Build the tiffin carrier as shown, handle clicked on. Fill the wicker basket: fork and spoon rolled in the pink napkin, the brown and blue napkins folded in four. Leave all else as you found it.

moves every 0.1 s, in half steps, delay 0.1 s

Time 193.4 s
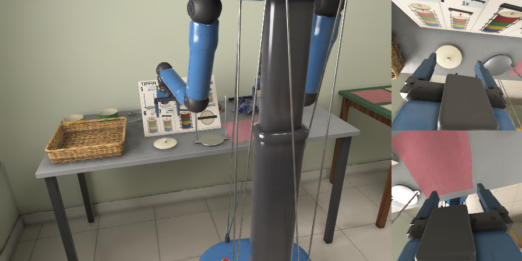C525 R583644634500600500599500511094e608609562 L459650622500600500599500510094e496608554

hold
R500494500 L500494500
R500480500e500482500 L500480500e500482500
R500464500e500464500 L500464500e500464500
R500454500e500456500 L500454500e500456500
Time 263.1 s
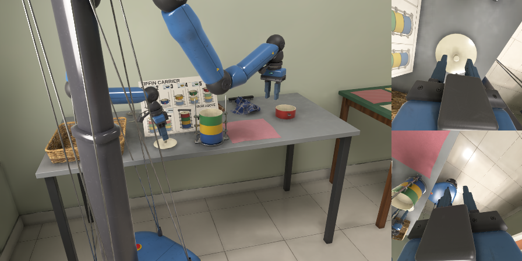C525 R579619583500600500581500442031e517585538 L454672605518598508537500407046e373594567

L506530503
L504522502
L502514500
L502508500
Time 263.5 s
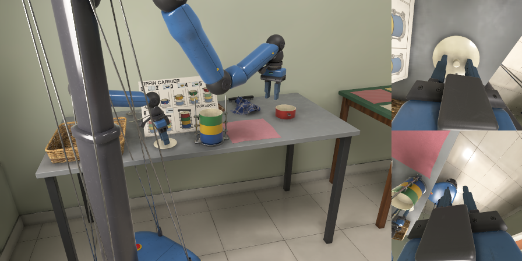C525 R579619583500600500581500442031e517585538 L455679605518598508537500407045e376595568

L500506500500500500460
L500506500500500500460
L500506500500500500460
L500506500500500500462
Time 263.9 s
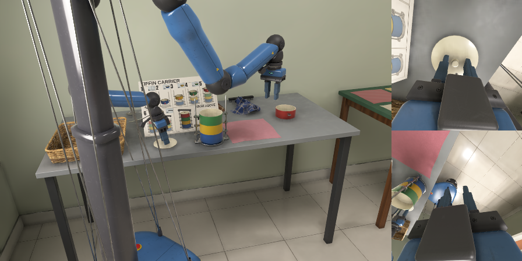C525 R579619582500600500581500442031e517585538 L455679605518598507537500407031e376595569

hold
hold
hold
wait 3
L498494500
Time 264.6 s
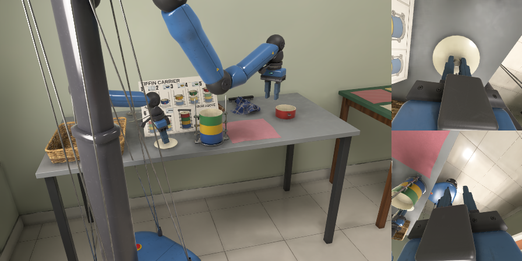C525 R579619582500600500581500442031e517585538 L455679605519598507537500407017e376595569

L498480500
L500460500
L500448500
L500434500
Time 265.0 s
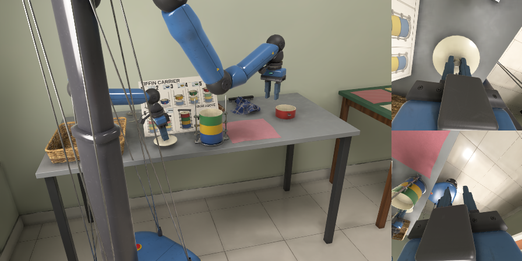C525 R579619583500600500581500442031e517585538 L455674606518598507537500407017e375595568

L500424504
L501414506
L503408508
L503406510
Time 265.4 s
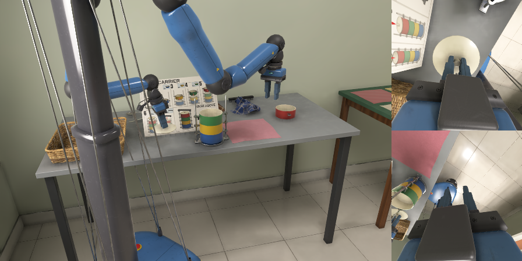C525 R579619582500600500581500442031e517585538 L455658606519598507537500407017e373594567

L505406511
L505404511
L503406510
L503416508
